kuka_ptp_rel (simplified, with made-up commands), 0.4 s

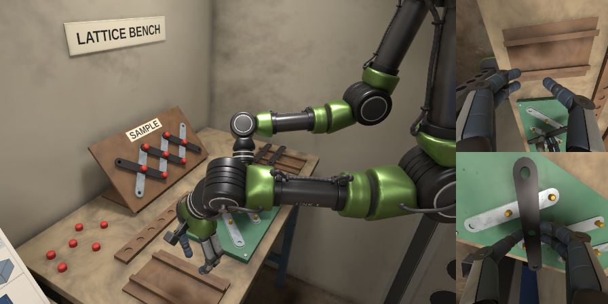R joints -30 5 78 38 -85 84, 399 30 47, 2 -4 -100, 52 -85 4, 24, tips 0 -21 145, 12 20 146, -12 20 146. L joints 23 -20 110 26 -58 137, 375 304 95, -1 0 -100, 98 -21 -1, 35, tips 0 26 145, 12 -26 147, -12 -26 146. Torso joints 816. Base. Camera 119 702 613, 39 -79 -47, -88 -46 5

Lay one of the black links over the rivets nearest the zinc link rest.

R: PTP_REL {A1 -2.49, A2 4.00, A3 -6.94, A4 -0.46, A5 0.25, A6 -4.91}
R: GRIP(9.2)
L: PTP_REL {A1 -0.02, A2 -0.09, A3 0.11, A4 -0.01, A5 0.03, A6 0.02}
L: GRIP(34.9)
